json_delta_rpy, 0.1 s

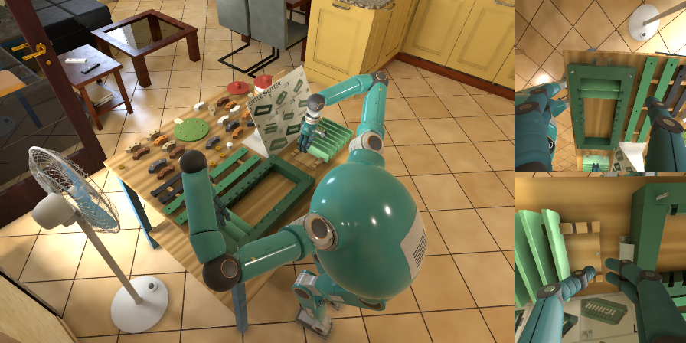R 349 -244 101, 2 10 -99, 11 99 10, 13, tips 0 -16 145, 12 15 147, -12 15 147. L 411 329 244, -2 -10 -99, 99 -11 -1, 126, tips 0 75 145, 12 -74 147, -12 -74 147. Base. Camera -82 760 1122, 38 -55 -74, -82 -57 0

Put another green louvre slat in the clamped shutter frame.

{"right": {"position": {"x": -2.0, "y": -18.1, "z": -3.8}, "rotation": {"roll": -1.2, "pitch": 0.1, "yaw": 0.1}, "grip": 0.11}}
